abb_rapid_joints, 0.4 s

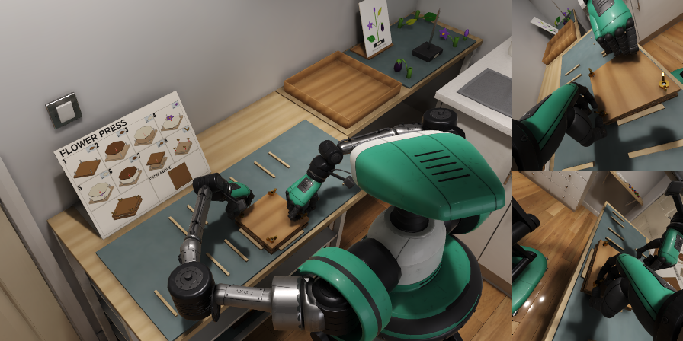R joints 80 58 -86 123 92 -52 -24, 375 -65 49, -1 -1 -100, 11 99 -1, 7, tips 17 31 107, 18 63 108, 6 43 74, -10 40 66, -21 39 59. L joints 86 42 -87 91 105 -58 -41, 506 68 60, -1 2 -100, -12 99 2, 9, tips 18 -30 106, 18 -64 107, 6 -43 74, -10 -40 66, -22 -39 60. Torso joints 253. Base. Camera -199 653 1173, 52 -48 -71, -68 -73 0
T_ROB_R: MoveAbsJ [79.9,58.1,-86.0,122.9,91.6,-52.1,-24.0], vmax, fine, tool0;
T_ROB_R: g_MoveTo 6.8;
T_ROB_R: Set_thumb [17.0,31.2,106.6];
T_ROB_R: Set_index [17.7,62.7,108.0];
T_ROB_R: Set_middle [6.5,43.3,74.1];
T_ROB_R: Set_ring [-9.9,40.3,66.2];
T_ROB_R: Set_little [-21.1,39.1,59.4];
T_ROB_L: MoveAbsJ [86.2,42.4,-86.6,91.4,105.4,-58.4,-41.4], vmax, fine, tool0;
T_ROB_L: g_MoveTo 8.6;
T_ROB_L: Set_thumb [17.5,-30.3,105.8];
T_ROB_L: Set_index [17.6,-64.4,107.4];
T_ROB_L: Set_middle [6.4,-43.3,74.2];
T_ROB_L: Set_ring [-9.9,-40.0,65.7];
T_ROB_L: Set_little [-21.7,-39.0,59.8];
Set_torso [253.2];
Set_base [0.0,0.0,0.0];

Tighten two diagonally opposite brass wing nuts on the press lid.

T_ROB_R: MoveAbsJ [76.4,60.0,-86.4,136.9,49.0,-58.5,42.9], vmax, fine, tool0;
T_ROB_R: Set_thumb [19.2,31.1,105.7];
T_ROB_R: Set_index [17.5,62.4,107.8];
T_ROB_R: Set_middle [6.4,43.3,74.5];
T_ROB_R: Set_ring [-9.9,40.3,66.3];
T_ROB_R: Set_little [-20.9,39.1,58.6];
T_ROB_L: MoveAbsJ [87.8,48.3,-90.7,109.4,67.1,-51.5,26.4], vmax, fine, tool0;
T_ROB_L: g_MoveTo 4.9;
T_ROB_L: Set_thumb [17.8,-33.2,105.4];
T_ROB_L: Set_index [18.4,-60.6,106.1];
T_ROB_L: Set_middle [6.4,-43.4,73.3];
T_ROB_L: Set_ring [-9.9,-40.0,64.8];
T_ROB_L: Set_little [-21.0,-39.0,59.7];
Set_torso [254.3];
Set_base [-0.1,0.0,0.0];
